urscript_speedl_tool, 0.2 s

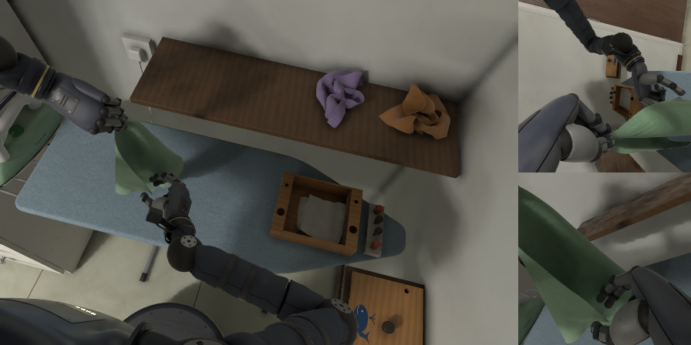R -211 777 359, -78 47 41, 46 0 89, 26, tips 15 26 124, 24 67 125, 6 67 125, -10 41 66, -21 39 60. L -239 580 414, 43 79 44, -71 0 70, 0, tips 18 -45 124, 21 -54 127, 5 -40 121, -10 -43 56, -22 -42 51. Base. Camera 1833, 6 88 47, 100 -7 0

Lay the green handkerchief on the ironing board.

speedl(in_tool([-0.006, 0.001, 0.022, 0.00, 0.00, 0.00]), a=5) # right
rq_move(185) # right
set_thumb([0.000, 0.000, 0.000]) # right
set_index([0.000, 0.000, 0.000]) # right
set_middle([0.000, 0.000, 0.000]) # right
set_ring([0.000, 0.000, 0.000]) # right
set_little([0.000, 0.000, 0.000]) # right
speedl(in_tool([0.000, 0.000, 0.000, 0.00, 0.00, 0.00]), a=5) # left
rq_move(255) # left
set_thumb([0.000, 0.000, 0.000]) # left
set_index([0.000, 0.000, 0.000]) # left
set_middle([0.000, 0.000, 0.000]) # left
set_ring([0.000, 0.000, 0.000]) # left
set_little([0.000, 0.000, 0.000]) # left
set_base([0.000, 0.000, 0.00])
